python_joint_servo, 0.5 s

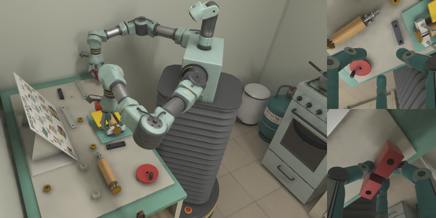R joints 91 19 -105 59 -110 93 -49, 632 -160 894, 0 -1 -100, -50 -87 1, 25, tips 0 -21 147, 16 11 147, -16 11 147. L joints 111 78 -95 128 -120 124 -42, 340 379 1042, 0 0 -100, 66 -75 0, 54, tips 0 35 146, 30 -18 146, -30 -17 146. Torso joints 367. Base. Camera 30 1206 1847, 10 -77 -63, -98 -20 9
right.servo_j([1.582, 0.332, -1.832, 1.027, -1.918, 1.619, -0.855])
right.gripper.move(0.025)
right.move_thumb(0.000, -0.021, 0.147)
right.move_index(0.016, 0.011, 0.147)
right.move_middle(-0.016, 0.011, 0.147)
left.servo_j([1.945, 1.368, -1.662, 2.229, -2.098, 2.163, -0.726])
left.gripper.move(0.054)
left.move_thumb(0.000, 0.035, 0.146)
left.move_index(0.030, -0.018, 0.146)
left.move_middle(-0.030, -0.017, 0.146)
torso.move(0.367)
base.move(0.000, 0.000, 0.000)

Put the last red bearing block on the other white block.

right.servo_j([1.747, 0.552, -1.794, 1.650, -1.962, 1.721, -0.505])
right.gripper.move(0.010)
right.move_thumb(0.000, -0.004, 0.140)
right.move_index(0.009, 0.000, 0.142)
right.move_middle(-0.010, 0.000, 0.143)
left.servo_j([1.946, 1.367, -1.662, 2.226, -2.099, 2.165, -0.729])
left.gripper.move(0.055)
left.move_thumb(0.000, 0.036, 0.146)
